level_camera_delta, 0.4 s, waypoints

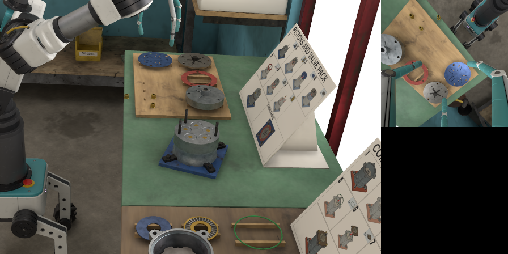R -22 754 1783, 0 100 -1, -40 1 92, 134, tips 0 -73 200, 64 37 199, -63 37 200. Base. Camera 908, 5 53 85, 100 -9 0

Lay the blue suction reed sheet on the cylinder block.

R477575571502492500501t500500500i500500500m500500500 B500500500
